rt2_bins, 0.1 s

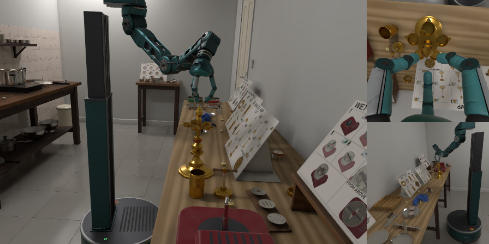R 380 -463 333, 0 -2 -100, 57 82 -2, 37, tips 0 -27 153, 24 14 152, -23 13 152. Base. Camera 194 -1569 535, 10 96 -26, 99 -10 4

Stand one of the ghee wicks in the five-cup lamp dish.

0 136 140 133 118 125 138 190 128 128 128 128 128 128 128 128 128 128 128 128
